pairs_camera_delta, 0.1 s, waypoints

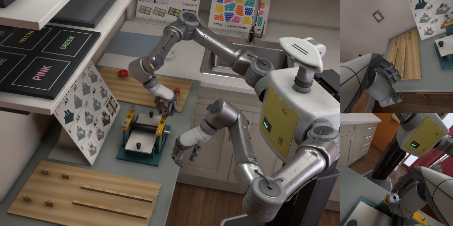R -20 -5 1822, -6 80 60, 97 19 -16, 18, tips 16 33 134, 26 68 135, 7 66 134, -11 44 66. L 57 164 1542, -6 79 61, 95 -13 27, 30, tips 15 -28 134, 25 -74 135, 7 -73 135, -11 -74 131. Base. Camera 1235, 6 -80 -60

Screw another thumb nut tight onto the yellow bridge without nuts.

R: position x=+1 y=-1 z=+1 rotation rx=-1.9 ry=+24.3 rz=+18.5 grip=-14 thumb thumb_x=+2 thumb_y=+20 thumb_z=-7 index index_x=-1 index_y=-9 index_z=-3 middle middle_x=+0 middle_y=-5 middle_z=-2 ring ring_x=+0 ring_y=+1 ring_z=-3 | L: position x=+0 y=+0 z=+0 rotation rx=-0.1 ry=+0.0 rz=+0.0 grip=+1 thumb thumb_x=+0 thumb_y=+0 thumb_z=+0 index index_x=-1 index_y=-1 index_z=+0 middle middle_x=+0 middle_y=+1 middle_z=+0 ring ring_x=+0 ring_y=+0 ring_z=+0 | base forward=+0 left=+0 turn_left=+0.0
